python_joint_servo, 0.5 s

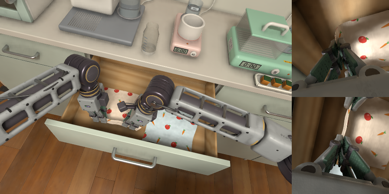R joints 77 -18 -87 61 -98 74 -12, 464 336 739, -4 29 -96, 100 -1 -5, 3. L joints 107 83 -119 106 101 -81 -70, 463 449 737, -12 -17 -98, 99 -2 -12, 3. Torso joints 165. Camera 188 304 1354, 55 -1 -83, 18 -98 13
right.servo_j([1.349, -0.308, -1.519, 1.061, -1.709, 1.285, -0.209])
right.gripper.move(0.003)
left.servo_j([1.876, 1.454, -2.071, 1.843, 1.757, -1.417, -1.230])
left.gripper.move(0.003)
torso.move(0.165)

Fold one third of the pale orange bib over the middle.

right.servo_j([1.335, -0.345, -1.467, 0.889, -1.641, 1.296, -0.359])
right.gripper.move(0.006)
left.servo_j([1.854, 1.222, -2.115, 1.589, 1.917, -1.516, -1.273])
left.gripper.move(0.005)
torso.move(0.166)
